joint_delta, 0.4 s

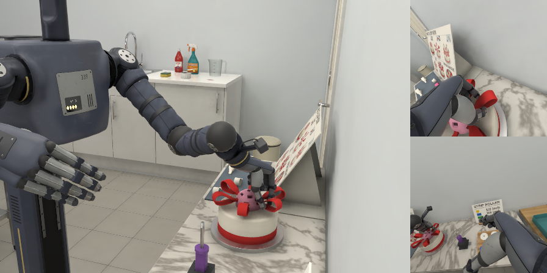R joints 50 97 -48 111 130 -39 21, 480 -342 320, 7 76 -64, 100 -9 0, 96, tips 15 -12 123, 21 106 124, 4 106 125, -13 107 122, -28 104 102. L joints 49 1 -40 74 -13 -111 103, 648 117 114, 25 -4 -97, -29 -96 -3, 5, tips 16 -32 124, 16 -59 125, 7 -44 65, -10 -43 58, -22 -41 53. Torso joints 703. Base. Camera 928 -715 545, -47 84 -29, 87 49 2

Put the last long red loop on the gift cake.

R500500500500501500500500t500500500i500500500m500500500r500500500 L500500500499500500500501t500501500i500498500m500500500r500500500l500500500 B500500500
